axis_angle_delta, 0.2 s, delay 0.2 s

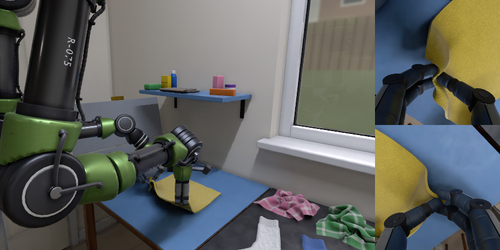R 374 -137 73, 6 9 -99, -74 -67 -10, 0, tips 0 -1 140, 12 7 145, -12 1 143. L 410 52 61, 6 -9 -99, 70 -71 11, 0, tips 0 7 141, 12 -8 145, -12 -8 144. Base. Camera -126 -588 467, 74 64 -22, 65 -76 1

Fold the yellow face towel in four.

right position: 4.9 0.0 2.3; rotation: 0.00 1.00 0.00 9.6; thumb: 0.0 1.7 -1.1; index: 0.0 -2.0 -1.0; middle: 0.0 -1.3 -0.7
left position: 3.0 0.0 1.5; rotation: -0.01 1.00 0.01 9.6; thumb: 0.0 -2.0 -1.1; index: 0.0 1.8 -0.9; middle: 0.0 1.8 -0.9
base: 0.0 0.0 0.0
